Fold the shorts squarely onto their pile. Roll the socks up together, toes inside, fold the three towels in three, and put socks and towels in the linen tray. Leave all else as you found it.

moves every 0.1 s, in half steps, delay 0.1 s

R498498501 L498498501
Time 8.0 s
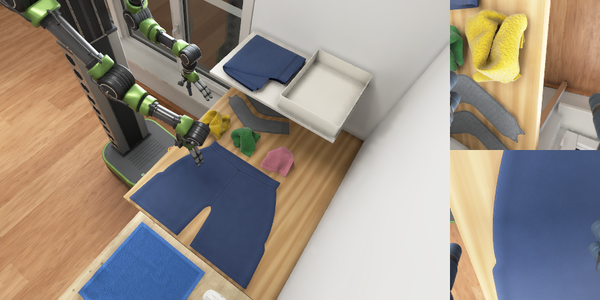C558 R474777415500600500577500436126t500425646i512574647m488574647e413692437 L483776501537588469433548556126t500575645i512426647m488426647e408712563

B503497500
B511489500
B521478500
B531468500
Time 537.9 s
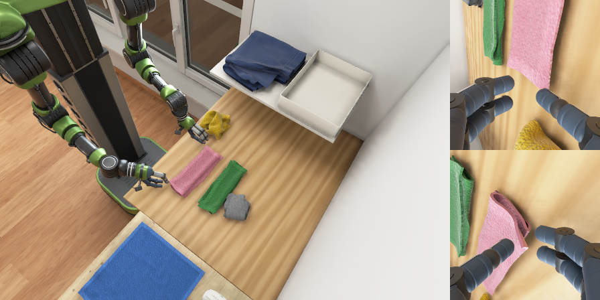C558 R445792386564577498423564501021t500480645i512519647m488519646e331743443 L488792445567556452455583533022t500520646i512481646m488481647e404742534

R486466499 L490466510
hold
hold
hold
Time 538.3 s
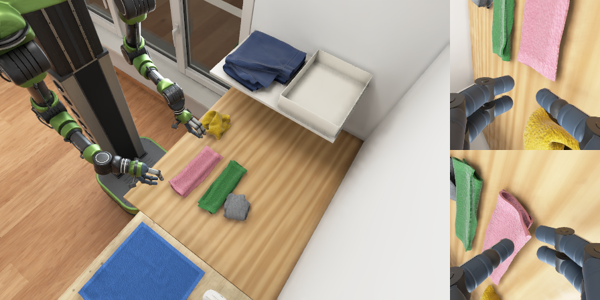C558 R443787386564577498423564501021t500480645i512519647m488519646e330742444 L486787447567556452455583533022t500520646i512481646m488481647e403741536

hold
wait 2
R503500501 L501498497
hold
hold
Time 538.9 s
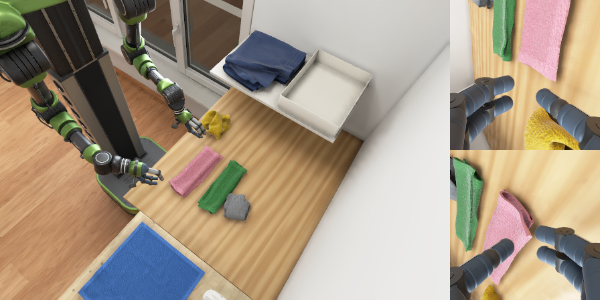C558 R443787386564577498423564501021t500480645i512519647m488519646e330742444 L486786447567556452455583533022t500520646i512481646m488481647e403742535

L500500500
hold
hold
B496500500
B484500500
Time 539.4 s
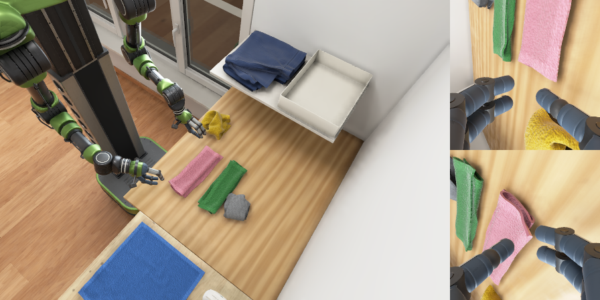C558 R443787386564577498423564501021t500480645i512519647m488519646e329742444 L486786447567556452455583533022t500520646i512481646m488481647e403742536

B468500500
B455500499
B450500499
B452500499
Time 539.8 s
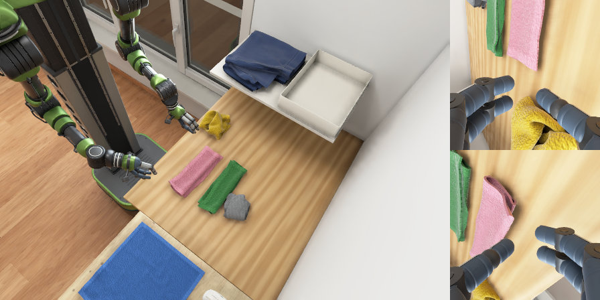C558 R429786398564577498423564501021t500480645i512519647m488519646e315742456 L472786458567556451455583533022t500520646i512481646m488481647e389741547

B461500500
B477500500
hold
hold
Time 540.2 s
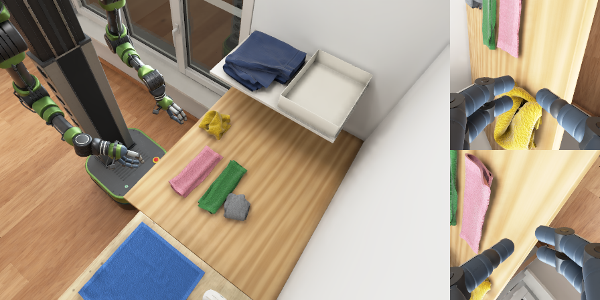C558 R419786406564577497423564501021t500480645i512519647m488519646e307743463 L463786466568555451456583533022t500520646i512481646m488481647e381742554

hold
hold
hold
hold
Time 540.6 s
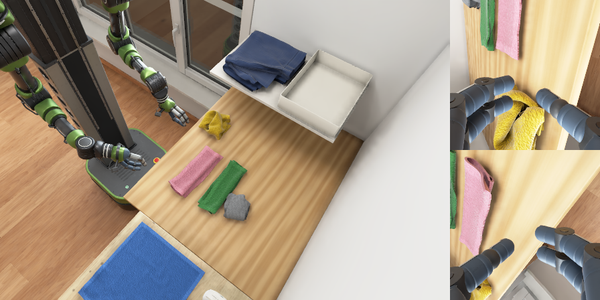C558 R421787404564577498423564501021t500480645i512519647m488519646e308742462 L465787464567556451455583533022t500520646i512481646m488481647e381742554

hold
hold
hold
hold
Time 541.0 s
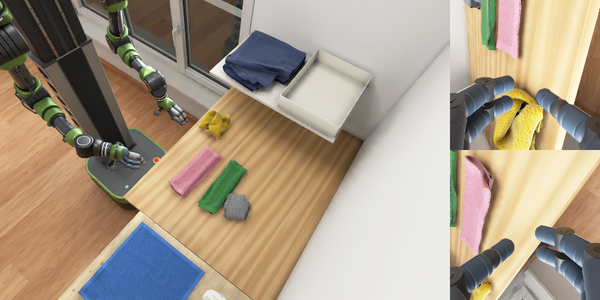C558 R421787405564577498423564501021t500480645i512519647m488519646e307742463 L464786465567556451455583533022t500520646i512481646m488481647e381742554

hold
hold
L506490503501496502500t500502500i500498500m500498500
L516482505503492505500t500506500i500495500m500495500
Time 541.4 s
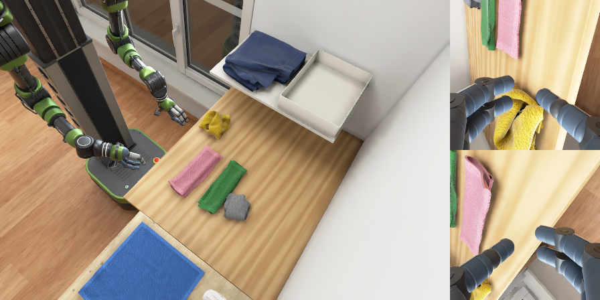C558 R421787405564577498423564501021t500480645i512519647m488519646e308743463 L464786465567556452455583533022t500520646i512481646m488481647e381742553

L531470506505486509500
L542464506507480512500i500496500
L552462507508478514500
L559466508509476516500
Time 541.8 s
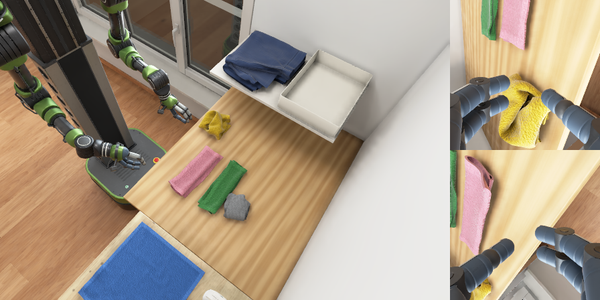C558 R421787405564577498423564501021t500480645i512519647m488519646e308742463 L471781466568562460447579531033t500526646i512476647m488476647e385745546

L563472506508478514500
L565478505505478513500
L557486503504482511500
L545492502503486510500
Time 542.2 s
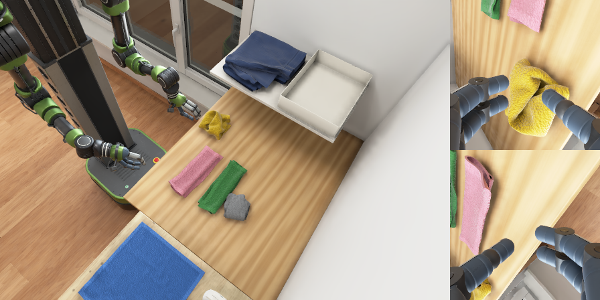C558 R421787404564577498423564501021t500480645i512519647m488519646e308742463 L482777467567569472436572526033t500526646i512476647m488476647e393748535

L526494501
hold
hold
hold
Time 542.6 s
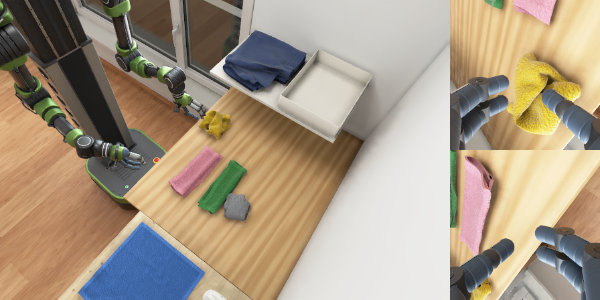C558 R421787405564577498423564501021t500480645i512519647m488519646e308742463 L485777467566570473434571525033t500526646i512476647m488476647e396749531

L499502503497492502500t500503500i500497500m500496500
L497504504491486505500
L496506505484476509500i500497500
L497508506479470512500
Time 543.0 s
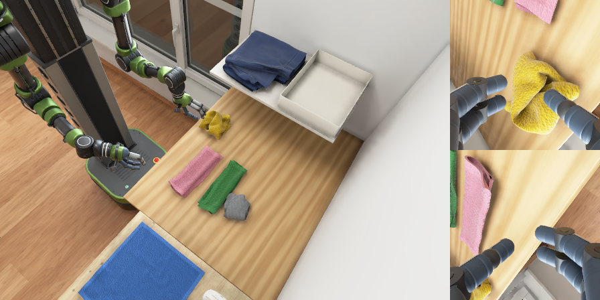C558 R421787405564577498423564501021t500480645i512519647m488519646e308742463 L484777468566571475431570517039t500528646i512473647m488473647e395749532

L495510507476464514500
L495512507476462514500
L495510507476462514500
L495510507474462515500
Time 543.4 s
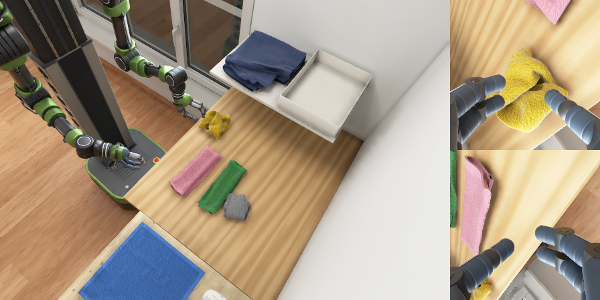C558 R421787405564577498423564501021t500480645i512519647m488519646e308742463 L484779469566573479425566492040t500529646i512472647m488472647e394748532

L495512507474462515500
L495512507474462515500
L496512505476462514500
L496512505476462514500
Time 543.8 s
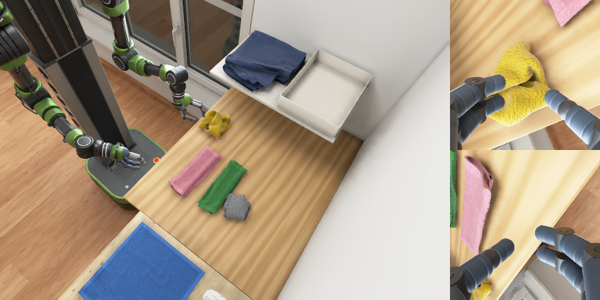C558 R421787405564577498423564501021t500480645i512519647m488519646e308742463 L483781470564575483425556466040t500529646i512472647m488472647e391748533

L497512506474462515500
L497514506474462515500
L497514506476462514500
L497514504476462511500
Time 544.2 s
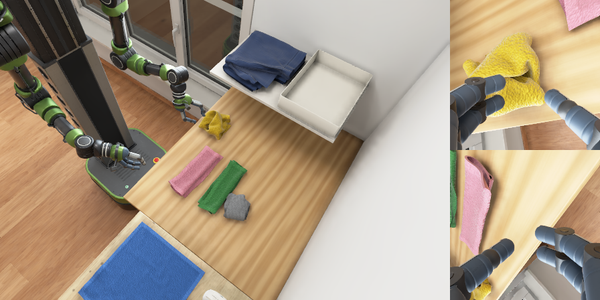C558 R421787405564577498423564501021t500480645i512519647m488519646e308742463 L483784471561578486432542440040t500529646i512472647m488472647e389747534

L497514504476460511500
L498514505478460510500
L497516506478458510500
L497516506477458508500
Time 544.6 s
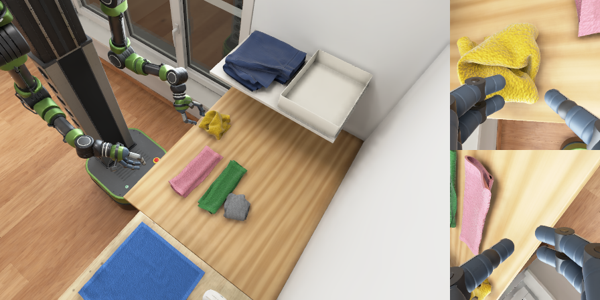C558 R421787405564577498423564501021t500480645i512519647m488519646e308742463 L483787472559580489445531423040t500529646i512472647m488472647e386747535

L497518504477458508500
L497518504477460508500
L497518504477460508500
L497518504478458510500
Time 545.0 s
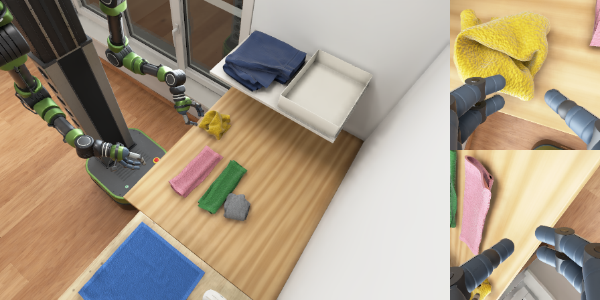C558 R421787405564577498423564501021t500480645i512519647m488519646e308742463 L482790472557582493464517408040t500529646i512472647m488472647e383746537

L499518503478458510500
L499518503480460509500
L499516503482466505500
L499512503487474505500
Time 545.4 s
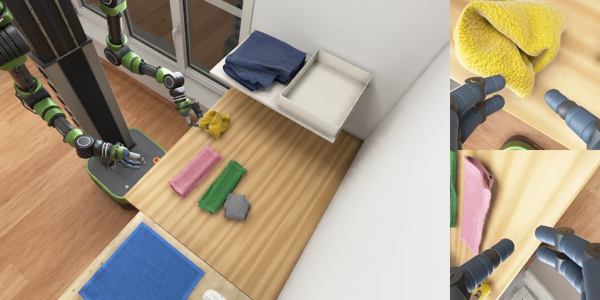C558 R421787405564577498423564501021t500480645i512519647m488519646e308742463 L482793473554584496486504401040t500529646i512472647m488472647e382745539

L498506501490484503500
hold
hold
hold
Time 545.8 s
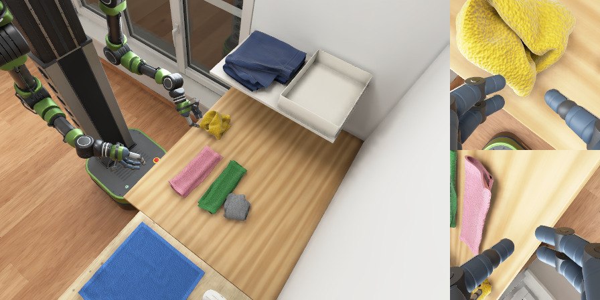C558 R421787405564577498423564501021t500480645i512519647m488519646e308742463 L482794473553585496493500400040t500529646i512472647m488472647e381745539

hold
L500506500
L502514499
L505524497
L508530498
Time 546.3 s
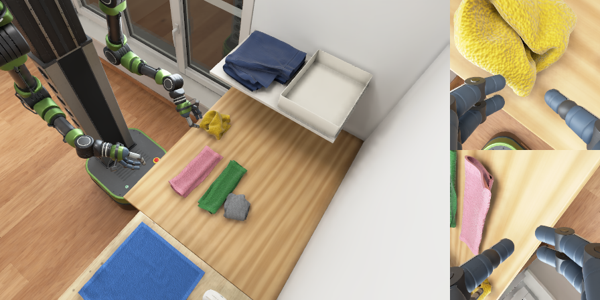C558 R421787405564577498423564501021t500480645i512519647m488519646e308742463 L482796473553585496493500400040t500529646i512472647m488472647e381745539

L512534498
L514534497500498500500
L514528497
L513520499
